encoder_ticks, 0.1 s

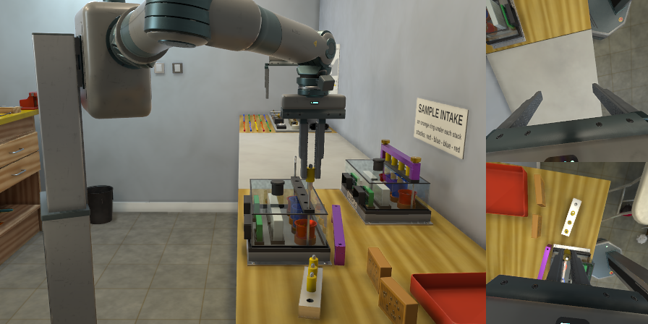R joints 59 99 -66 124 89 -81 -41, 361 -556 239, 0 -1 -100, -92 40 0, 17. L joints 111 28 -123 66 116 -78 93, 750 274 327, 0 0 -100, -89 46 0, 128. Torso joints 864. Base. Camera -164 -1388 483, 39 89 -22, 92 -40 0
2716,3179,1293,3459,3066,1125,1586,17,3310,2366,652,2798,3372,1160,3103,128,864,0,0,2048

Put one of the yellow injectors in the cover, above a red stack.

2740,3047,1360,3498,3062,1014,1741,0,3310,2366,652,2798,3372,1160,3103,128,864,0,0,2048
